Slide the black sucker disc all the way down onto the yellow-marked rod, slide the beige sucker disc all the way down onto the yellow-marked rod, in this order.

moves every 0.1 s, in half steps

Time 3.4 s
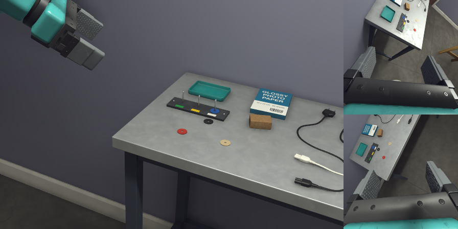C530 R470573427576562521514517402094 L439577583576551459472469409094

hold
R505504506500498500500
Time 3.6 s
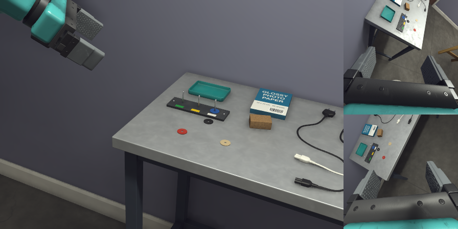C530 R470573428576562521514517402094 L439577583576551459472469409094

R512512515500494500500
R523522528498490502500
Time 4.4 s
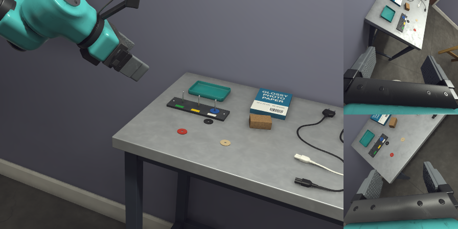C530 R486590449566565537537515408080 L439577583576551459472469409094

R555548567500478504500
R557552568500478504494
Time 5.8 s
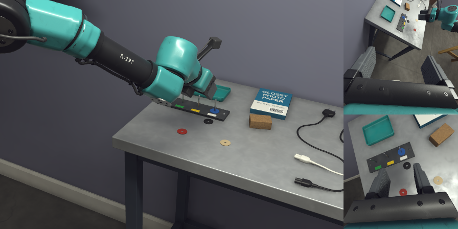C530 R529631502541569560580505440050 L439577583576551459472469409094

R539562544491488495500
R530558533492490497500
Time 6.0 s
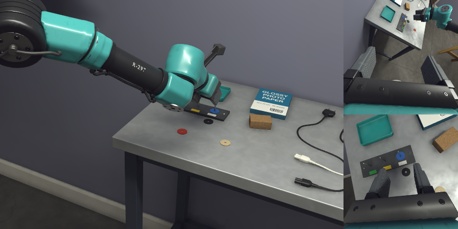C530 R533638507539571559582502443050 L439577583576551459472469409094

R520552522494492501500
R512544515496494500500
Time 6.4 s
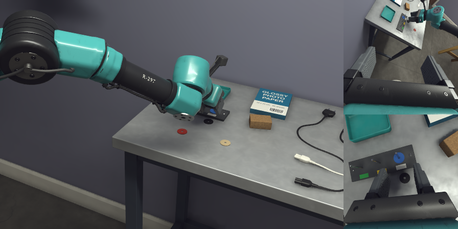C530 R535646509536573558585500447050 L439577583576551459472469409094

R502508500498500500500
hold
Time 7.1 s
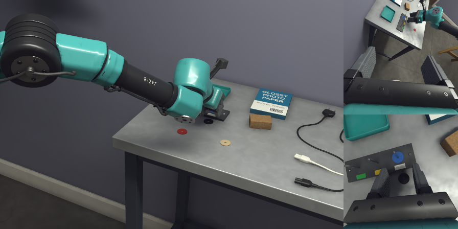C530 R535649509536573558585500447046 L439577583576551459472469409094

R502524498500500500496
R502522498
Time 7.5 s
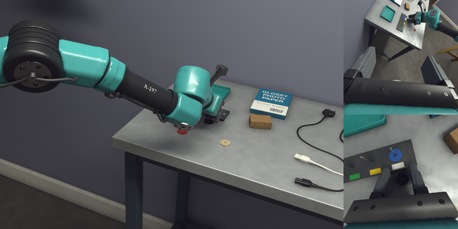C530 R536653509536573558585500447037 L439577583576551459472469409094

R500508500
hold
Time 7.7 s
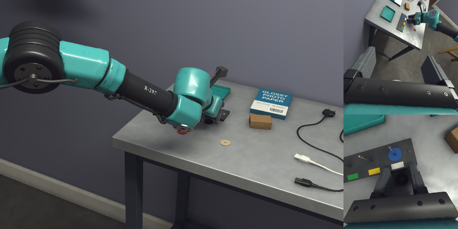C530 R536654509536573558585500447037 L439577583576551459472469409094

R500502500
R500502500500500500496
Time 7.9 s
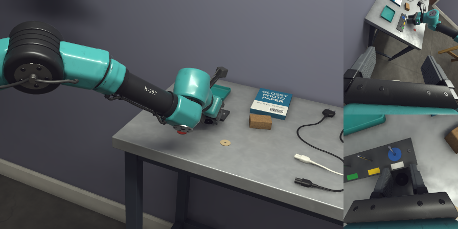C530 R536654509536573558585500447037 L439577583576551459472469409094

hold
R500502500500500500496
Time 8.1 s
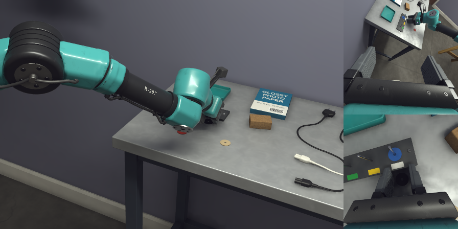C530 R536654509536573558585500447033 L439577583576551459472469409094

hold
R502502500500500500496
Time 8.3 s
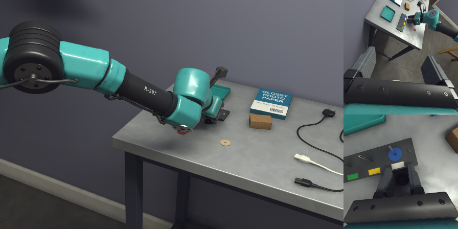C530 R536654509536573558585500447029 L439577583576551459472469409094

hold
R500502500500500500496
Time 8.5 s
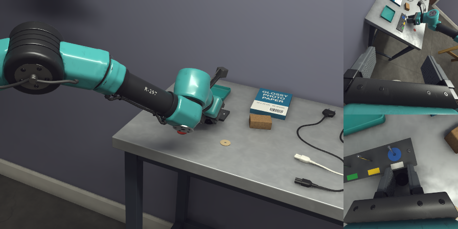C530 R536654509536573558585500447027 L439577583576551459472469409094

hold
R500502500500500500496
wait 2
R498492502
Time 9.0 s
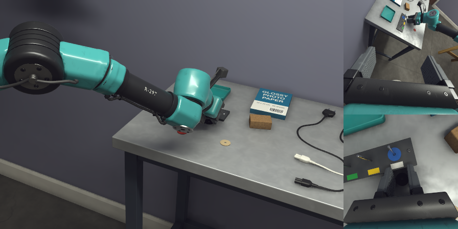C530 R536654509536573558585500447027 L439577583576551459472469409094

R498480502
R500460504
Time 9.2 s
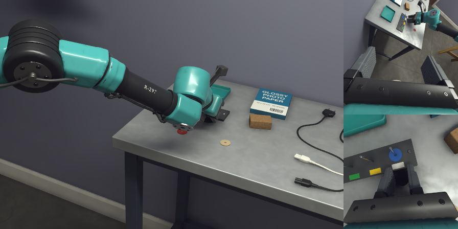C530 R536652509536573558585500447027 L439577583576551459472469409094

R499444506
R494436519500498500500
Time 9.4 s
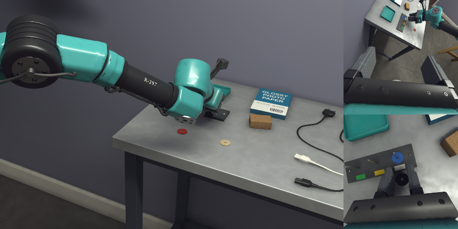C530 R536646510536573558585500447027 L439577583576551459472469409094

R487442533
R483462548500498500500
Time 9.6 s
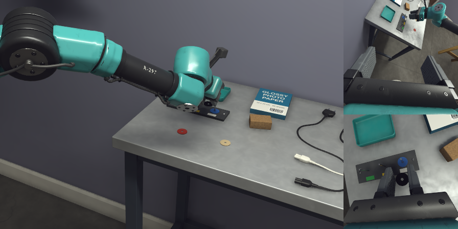C530 R534640513535573558585500448027 L439577583576551459472469409094

R481484554500498500500
R483500554500496500500
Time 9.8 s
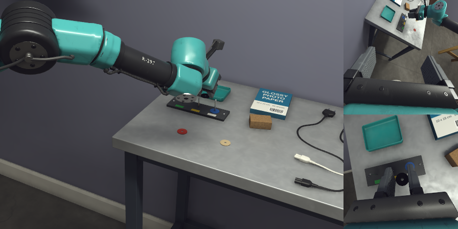C530 R532638519535573558586500448027 L439577583576551459472469409094

R486504544
R489510533
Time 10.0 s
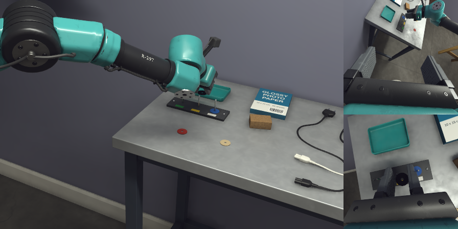C530 R531638524534573559586500449027 L439577583576551459472469409094

R492514521
R497516510
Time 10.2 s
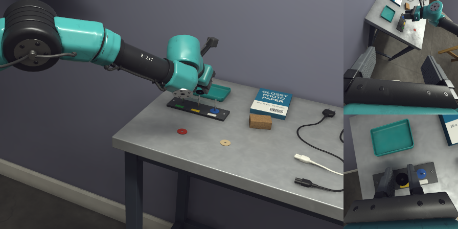C530 R530640527534573559586500449027 L439577583576551459472469409094

R500512504
hold
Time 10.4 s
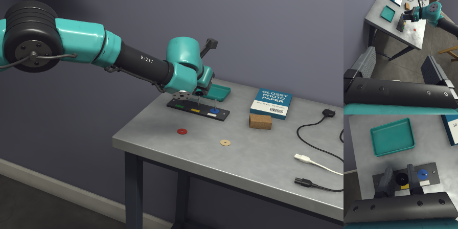C530 R530641527534573559586500449027 L439577583576551459472469409094

hold
hold
R498502500
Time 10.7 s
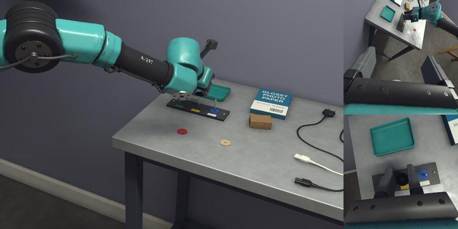C530 R530641527534573559586500449027 L439577583576551459472469409094

hold
R500502498
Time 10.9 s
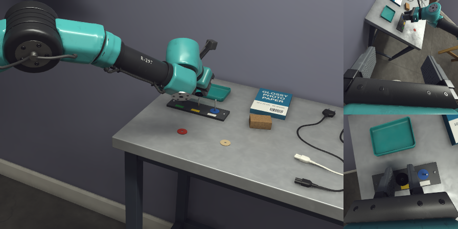C530 R530642527534573559586500449027 L439577583576551459472469409094

R500506498
R500510500
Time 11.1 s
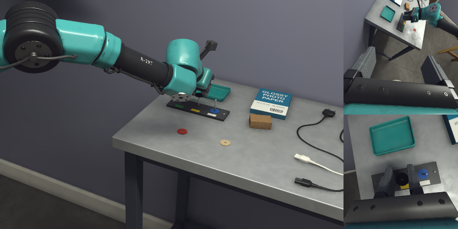C530 R529642527534573559586500449027 L439577583576551459472469409094

R500516500
R500522500
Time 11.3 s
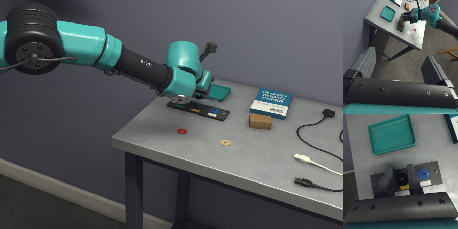C530 R529644527534573559586500449027 L439577583576551459472469409094

R500526500
R500528500
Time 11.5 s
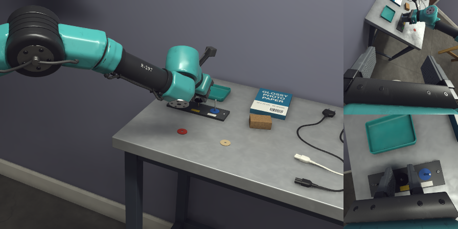C530 R529647527534573559586500449027 L439577583576551459472469409094

R500528500
R500524500
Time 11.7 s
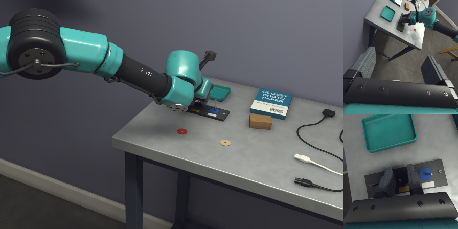C530 R529650527534573559586500449027 L439577583576551459472469409094

R500518500
hold
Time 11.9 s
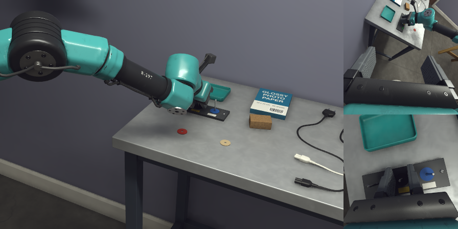C530 R529652527534573559586500449027 L439577583576551459472469409094

hold
hold
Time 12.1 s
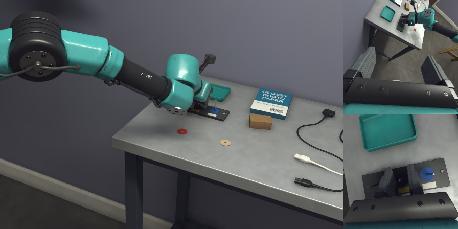C530 R529652527534573559586500449027 L439577583576551459472469409094

R500500500500500500510
R500500500500500500509
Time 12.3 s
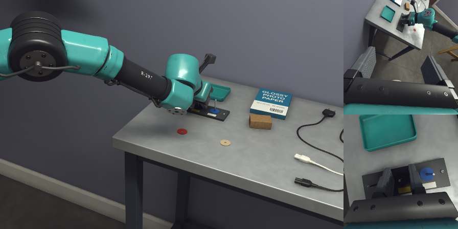C530 R529652527534573559586500449037 L439577583576551459472469409094

hold
hold
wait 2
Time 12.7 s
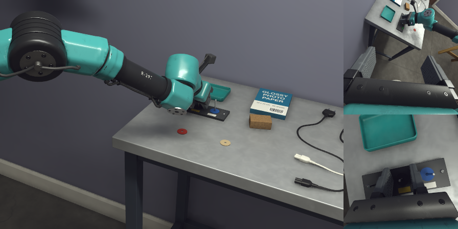C530 R529652527534573559586500449036 L439577583576551459472469409094

R500486500
R500470500
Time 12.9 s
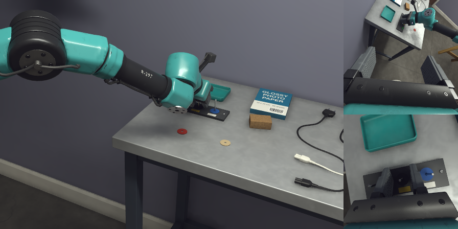C530 R530650527534573559586500449036 L439577583576551459472469409094

R500452500502502498500
R502444500504504498500
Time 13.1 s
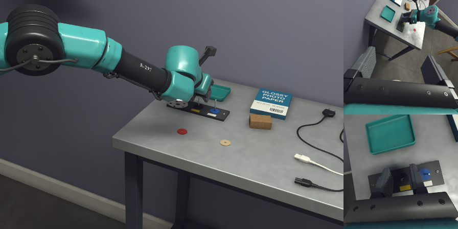C530 R529644527536572559586500448036 L439577583576551459472469409094

R507438489511510493500
R513446474517518490500
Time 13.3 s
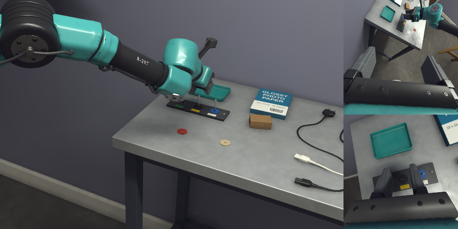C530 R531638525541568561583500444036 L439577583576551459472469409094

R520464458513526491500
R525486445507532491503
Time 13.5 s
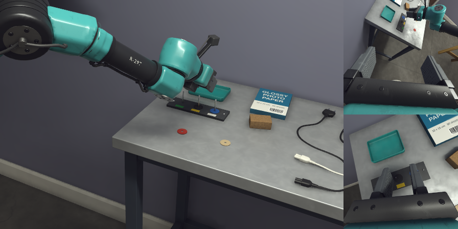C530 R533635520549564559577500436036 L439577583576551459472469409094

R526498437499534494500
R526502439494534497506
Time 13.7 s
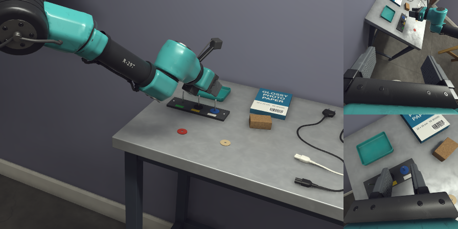C530 R536635513557564552568498427043 L439577583576551459472469409094

R523498451494528497500
R513502467494520499500
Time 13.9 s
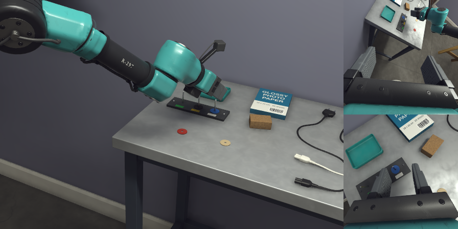C530 R538634509563564545561496421045 L439577583576551459472469409094

R507504473494514501500
R508502477494512503500
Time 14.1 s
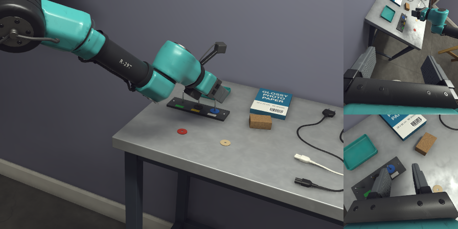C530 R539635506565564541557495418045 L439577583576551459472469409094

R511500475494514503505
R516500464490520505500
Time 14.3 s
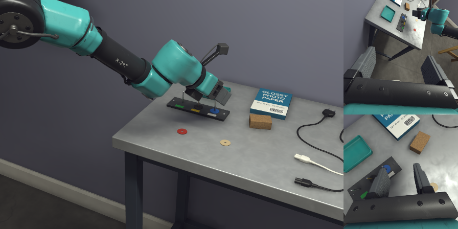C530 R540635503566566536552493415050 L439577583576551459472469409094

R519502450487526507500
R520504442485530512500
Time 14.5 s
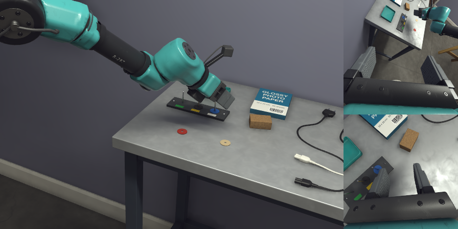C530 R542636497567569525544491410050 L439577583576551459472469409094

R522504437487532513500
R520506440492530517500
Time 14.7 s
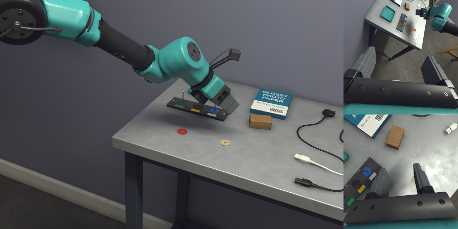C530 R544636490566574515534489407050 L439577583576551459472469409094

R520514438494528521500
R515524452498522522500
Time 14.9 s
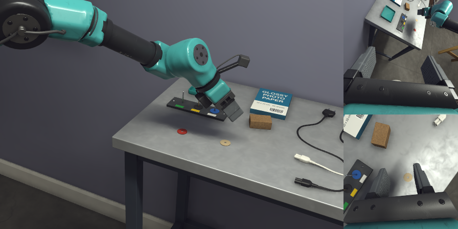C530 R546638484560579508526491404050 L439577583576551459472469409094

R511534467502516522500
R506536481504510520500
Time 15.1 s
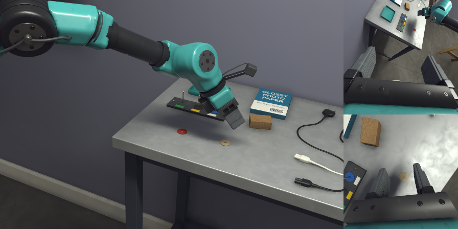C530 R547641481556583507522493403050 L439577583576551459472469409094

R501534492506506517500
R500526498505504514500
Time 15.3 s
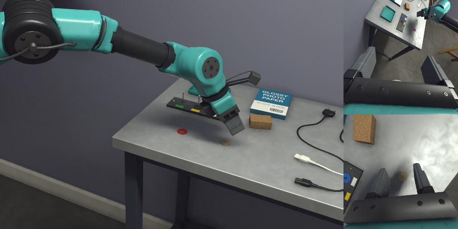C530 R547645480549587508520498402050 L439577583576551459472469409094

R500518500505502510500
R498510500503502506500
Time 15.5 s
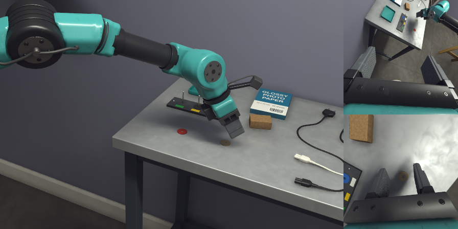C530 R547647480547588509520500402050 L439577583576551459472469409094

R500502500
hold
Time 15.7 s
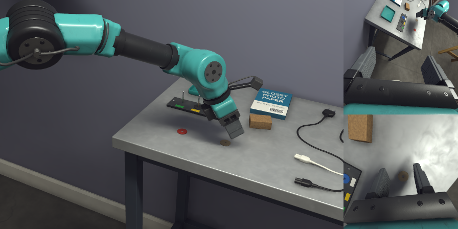C530 R547647480546588509519500402050 L439577583576551459472469409094

hold
R498508500500500500496
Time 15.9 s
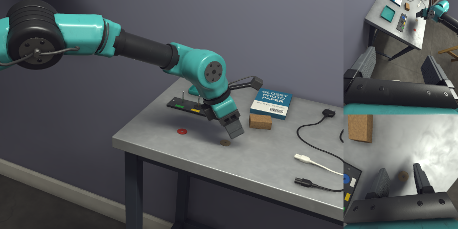C530 R547647480546588509519500402049 L439577583576551459472469409094

R496518500
R496526498500500500496
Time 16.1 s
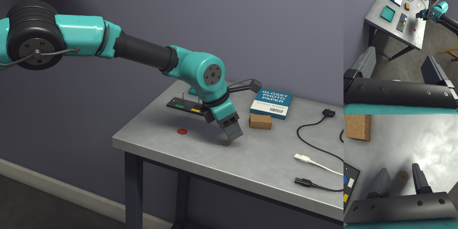C530 R546650480546588509519500402042 L439577583576551459472469409094

R498528498
R498524500500500500495
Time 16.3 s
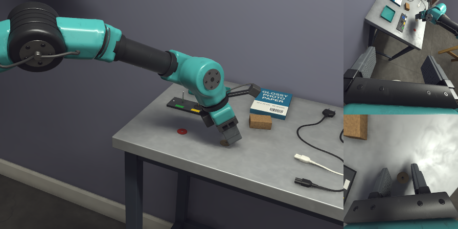C530 R546653480546588509519500402038 L439577583576551459472469409094

R498520500
R500514500
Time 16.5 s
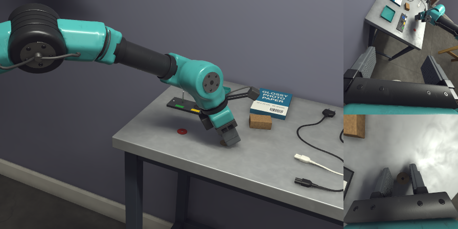C530 R546655480546588509519500402037 L439577583576551459472469409094

R500508500
R500504500
